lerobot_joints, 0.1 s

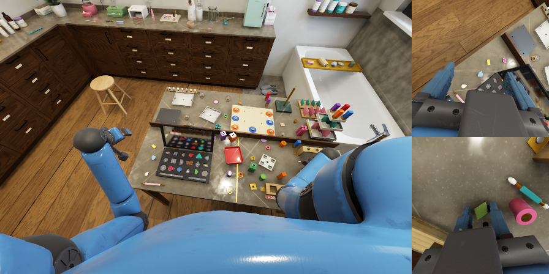R joints 63 16 75 0 -91 -94, 284 -617 19, 0 0 -100, 52 -86 0, 36. L joints 11 8 135 0 -108 15, 505 302 305, 55 11 -83, 41 -90 15, 94. Torso joints 802. Base. Camera 99 -12 864, 53 -10 -84, -18 -98 0
{"right_j1.pos": 63.2, "right_j2.pos": 15.5, "right_j3.pos": 75.1, "right_j4.pos": 0.2, "right_j5.pos": -90.6, "right_j6.pos": -94.3, "right_grip.pos": 38, "left_j1.pos": 11.5, "left_j2.pos": 7.6, "left_j3.pos": 134.8, "left_j4.pos": 0.0, "left_j5.pos": -108.1, "left_j6.pos": 15.4, "left_grip.pos": 100, "t1.pos": 801.7, "forward.pos": 0.0, "left.pos": 0.0, "turn_left.pos": 0.0}

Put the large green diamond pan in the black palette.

{"right_j1.pos": 63.2, "right_j2.pos": 15.6, "right_j3.pos": 74.6, "right_j4.pos": 0.2, "right_j5.pos": -90.1, "right_j6.pos": -94.3, "right_grip.pos": 38, "left_j1.pos": 11.6, "left_j2.pos": 7.6, "left_j3.pos": 134.8, "left_j4.pos": 0.1, "left_j5.pos": -108.1, "left_j6.pos": 15.4, "left_grip.pos": 100, "t1.pos": 801.7, "forward.pos": 0.1, "left.pos": -0.1, "turn_left.pos": 0.0}
